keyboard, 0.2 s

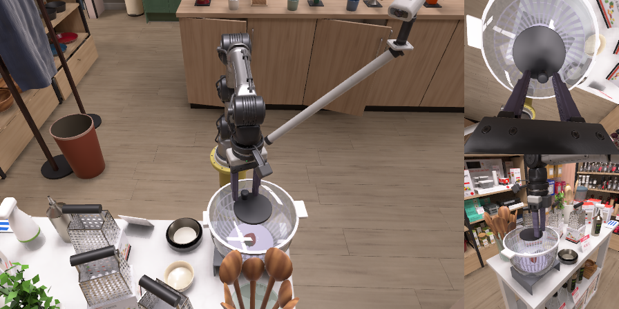R 30 590 503, 0 100 0, -96 0 -29, 40. Camera 828, 0 68 74, 100 0 0

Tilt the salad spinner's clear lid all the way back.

> a1 r2 w1 k4 q15 j1
